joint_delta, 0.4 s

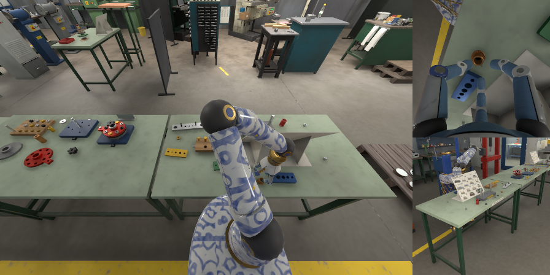R joints -35 49 -76 137 67 53 -91, 334 -149 923, 0 0 -100, 100 3 0, 39, tips 0 -27 147, 24 14 147, -23 13 147. Torso joints 583. Base. Head 0 50. Camera 17 150 1604, 65 0 -76, 0 -100 0

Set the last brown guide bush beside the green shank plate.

R508502508501507496492499t500500500i500500500m500500500 B500500500 E499500
